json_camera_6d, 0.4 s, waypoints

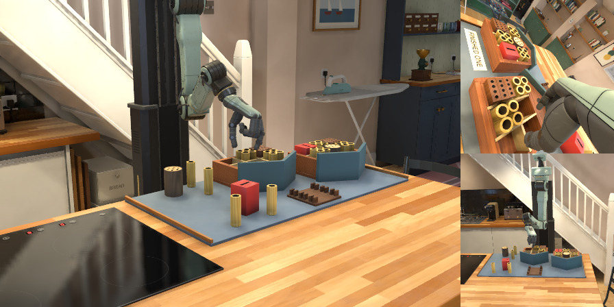R 52 -32 1821, -7 99 8, 95 9 -30, 36, tips 19 19 148, 19 94 150, 8 52 88, -13 48 79. Base. Camera 1494, 0 -97 -25
{"arm": {"position": [0.052, -0.032, 1.821], "rotation": [0.310, -0.053, 0.949, 0.948, 0.091, -0.305], "gripper": 0.036, "thumb": [0.019, 0.019, 0.148], "index": [0.019, 0.094, 0.150], "middle": [0.008, 0.052, 0.088], "ring": [-0.013, 0.048, 0.079]}, "base": [0.000, 0.000, 0.000]}

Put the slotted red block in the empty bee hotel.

{"arm": {"position": [0.048, -0.017, 1.760], "rotation": [0.668, -0.045, 0.743, 0.737, 0.177, -0.652], "gripper": 0.047, "thumb": [0.019, 0.011, 0.148], "index": [0.019, 0.102, 0.150], "middle": [0.008, 0.053, 0.089], "ring": [-0.013, 0.048, 0.080]}, "base": [0.000, 0.000, 0.000]}
